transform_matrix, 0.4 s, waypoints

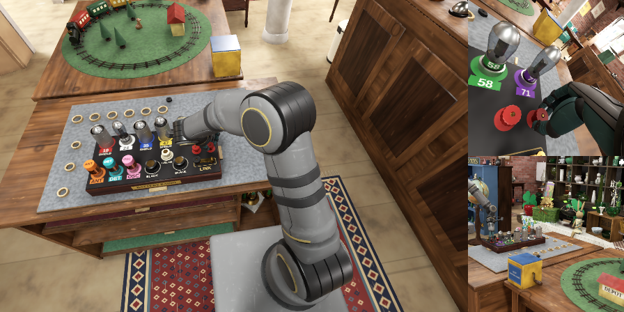R 493 160 86, 0 0 -100, 80 -60 0, 19, tips 12 22 105, 18 54 105, 3 54 105. Base. Head -9 56. Camera 9 149 724, 55 -8 -83, -15 -99 0
matrix: 0.598 0.801 0.003 0.493 0.801 -0.598 0.003 0.160 0.004 0.001 -1.000 0.086; gripper: 0.019; thumb: 0.012 0.022 0.105; index: 0.018 0.054 0.105; middle: 0.003 0.054 0.105
base: 0.000 0.000 0.000
head: -0.150 0.980

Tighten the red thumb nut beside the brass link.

matrix: 0.997 -0.082 -0.002 0.493 -0.082 -0.997 0.002 0.158 -0.002 -0.002 -1.000 0.085; gripper: 0.004; thumb: 0.014 0.034 0.102; index: 0.018 0.050 0.104; middle: 0.003 0.051 0.104
